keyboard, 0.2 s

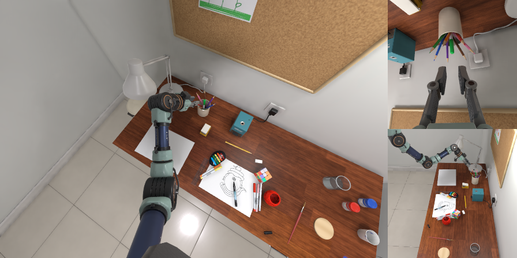R 0 607 386, 51 71 49, -66 -4 75, 22. Base. Camera 1580, 0 93 36, 100 0 0

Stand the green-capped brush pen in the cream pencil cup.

> a1 r1 s2
